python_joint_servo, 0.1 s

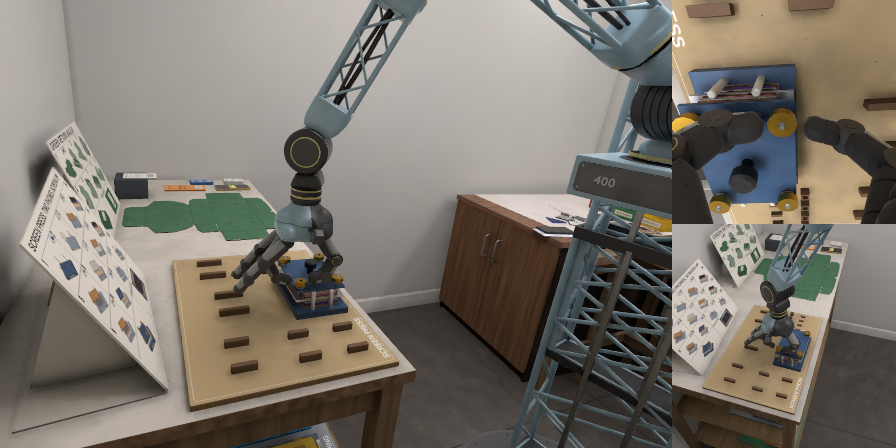R joints 33 55 -4 99 8 27 -23, 608 -398 77, 0 0 -100, 95 -33 0, 33, tips 0 -30 158, 30 125 157, 0 27 160, -30 125 157. Torso joints 715. Camera 1022 240 472, -58 -75 -32, -81 58 9
arm.servo_j([0.572, 0.957, -0.076, 1.723, 0.135, 0.467, -0.404])
arm.gripper.move(0.033)
arm.move_thumb(0.000, -0.030, 0.158)
arm.move_index(0.030, 0.125, 0.157)
arm.move_middle(0.000, 0.027, 0.160)
arm.move_ring(-0.030, 0.125, 0.157)
torso.move(0.715)

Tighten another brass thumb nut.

arm.servo_j([0.574, 0.967, -0.074, 1.720, 0.135, 0.459, -0.405])
arm.move_thumb(0.000, -0.029, 0.158)
arm.move_index(0.030, 0.124, 0.157)
arm.move_middle(0.000, 0.028, 0.159)
arm.move_ring(-0.030, 0.124, 0.157)
